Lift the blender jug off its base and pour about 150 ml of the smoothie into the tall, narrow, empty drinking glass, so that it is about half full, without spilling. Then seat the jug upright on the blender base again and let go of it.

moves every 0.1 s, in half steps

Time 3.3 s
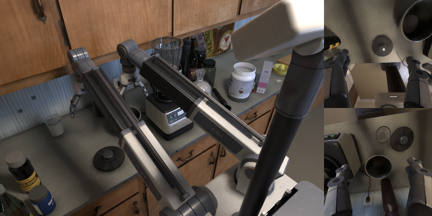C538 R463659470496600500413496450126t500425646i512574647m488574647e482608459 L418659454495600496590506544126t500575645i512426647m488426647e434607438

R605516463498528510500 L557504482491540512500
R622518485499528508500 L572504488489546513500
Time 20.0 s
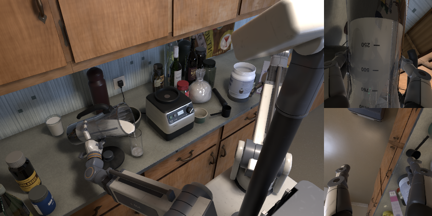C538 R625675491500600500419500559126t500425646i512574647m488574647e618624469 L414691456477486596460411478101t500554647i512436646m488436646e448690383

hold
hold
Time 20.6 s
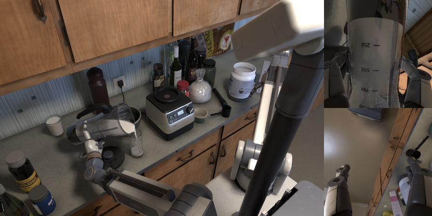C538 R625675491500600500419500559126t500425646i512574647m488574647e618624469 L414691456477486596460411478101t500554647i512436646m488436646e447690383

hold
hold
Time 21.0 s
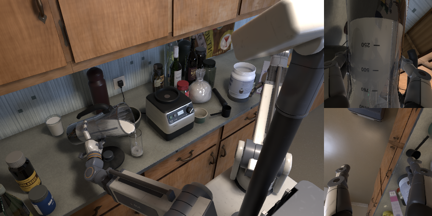C538 R625675491500600500419500559126t500425646i512574647m488574647e618624469 L414691456477486596460411478101t500554647i512436646m488436646e447690383

hold
L503490497500500500500
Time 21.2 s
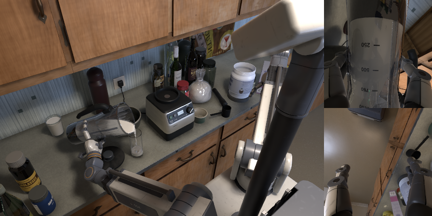C538 R625675491500600500419500559126t500425646i512574647m488574647e618624469 L414690456477486596460411477101t500554647i512436646m488436646e447690383

hold
hold
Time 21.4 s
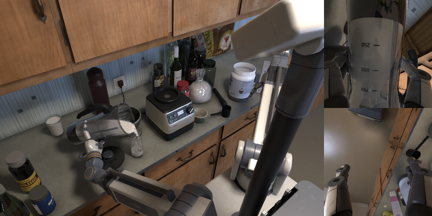C538 R625675491500600500419500559126t500425646i512574647m488574647e618624469 L414690456477486596460411478101t500554647i512436646m488436646e448690383

L501490498
hold
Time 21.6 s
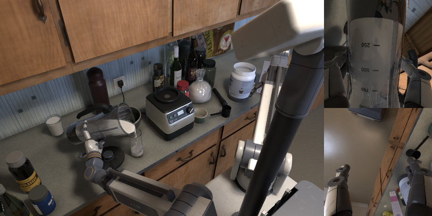C538 R625675491500600500419500559126t500425646i512574647m488574647e618624469 L414690456477486596460411478101t500554647i512436646m488436646e447690383

hold
L503490499502500501500
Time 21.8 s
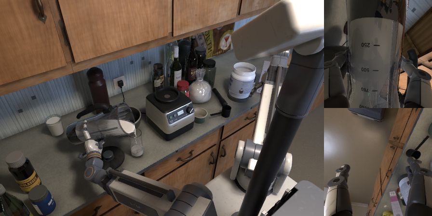C538 R625675491500600500419500559126t500425646i512574647m488574647e618624469 L414690456477486596460411478101t500554647i512436646m488436646e447690383

hold
hold
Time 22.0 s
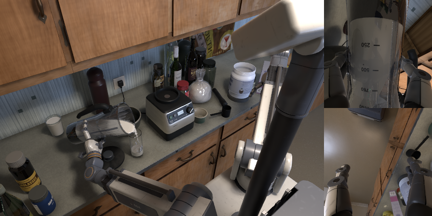C538 R625675491500600500419500559126t500425646i512574647m488574647e618624469 L414690456477486596461411477101t500554647i512436646m488436646e447690383

L503490497500500500500
hold
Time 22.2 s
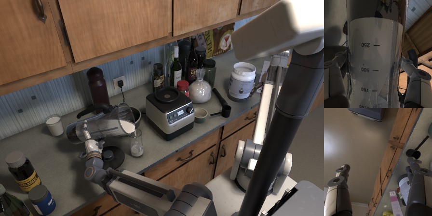C538 R625675491500600500419500559126t500425646i512574647m488574647e618624469 L414690456477486596461411478101t500554647i512436646m488436646e447690383

hold
L501490498
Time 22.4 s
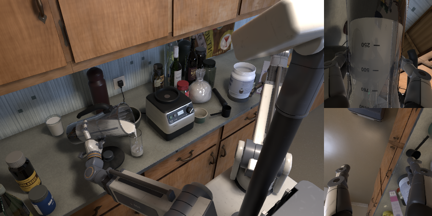C538 R625675491500600500419500559126t500425646i512574647m488574647e618624469 L414690456477486596461411478101t500554647i512436646m488436646e448690383

hold
hold
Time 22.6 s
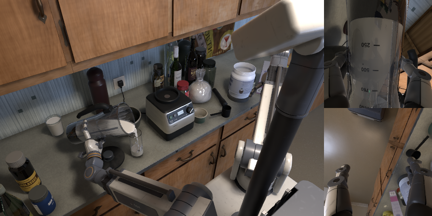C538 R625675491500600500419500559126t500425646i512574647m488574647e618624469 L414690456477486596461411478101t500554647i512436646m488436646e447690383

hold
hold
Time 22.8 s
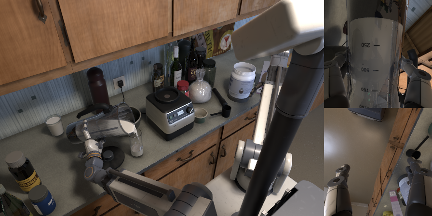C538 R625675491500600500419500559126t500425646i512574647m488574647e618624469 L414690456477486596461411478101t500554647i512436646m488436646e447690383

hold
hold
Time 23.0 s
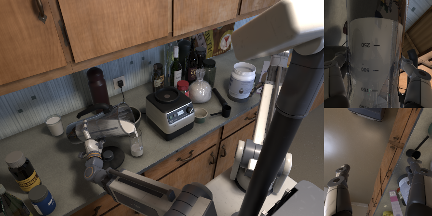C538 R625675491500600500419500559126t500425646i512574647m488574647e618624469 L414690456477486596461411478101t500554647i512436646m488436646e447690383

hold
hold
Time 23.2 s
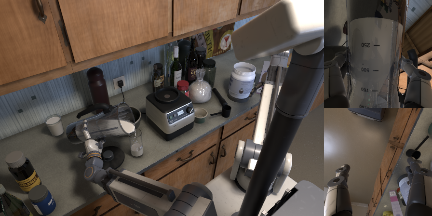C538 R625675491500600500419500559126t500425646i512574647m488574647e618624469 L414690456477486596461411478101t500554647i512436646m488436646e447690383

hold
L503490499502500501500
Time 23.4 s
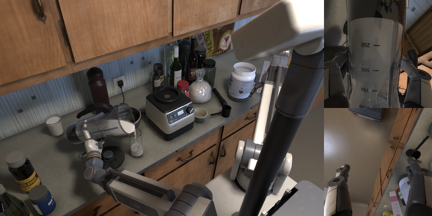C538 R625675491500600500419500559126t500425646i512574647m488574647e618624469 L414690456477486596461411478101t500554647i512436646m488436646e447690383

hold
L501490498500500500500
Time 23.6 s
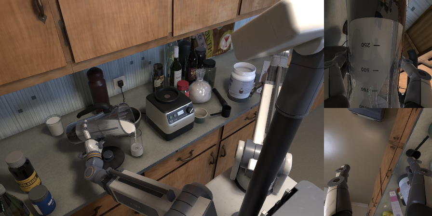C538 R625675491500600500419500559126t500425646i512574647m488574647e618624469 L414690456477485596461411477101t500554647i512436646m488436646e447690383

L501490496
hold
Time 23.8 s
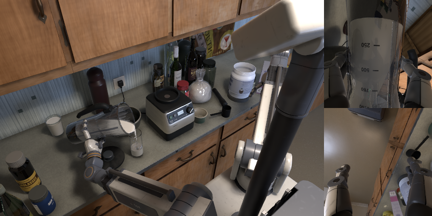C538 R625675491500600500419500559126t500425646i512574647m488574647e618624469 L414690456477486596461410478101t500554647i512436646m488436646e447689383

hold
L503490499
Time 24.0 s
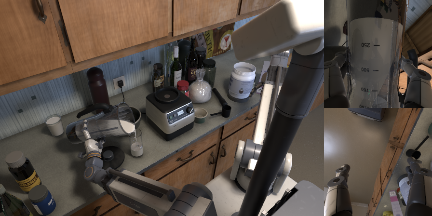C538 R625675491500600500419500559126t500425646i512574647m488574647e618624469 L414690456477486596461411478101t500554647i512436646m488436646e447689383

L503490499502500501500
hold
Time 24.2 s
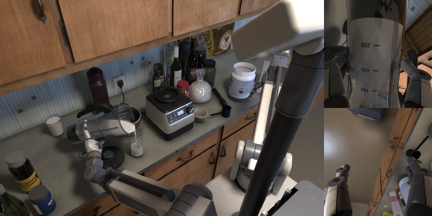C538 R625675491500600500419500559126t500425646i512574647m488574647e618624469 L414689456477485596462410477101t500554647i512436646m488436646e447689383

hold
L501490498500500500500
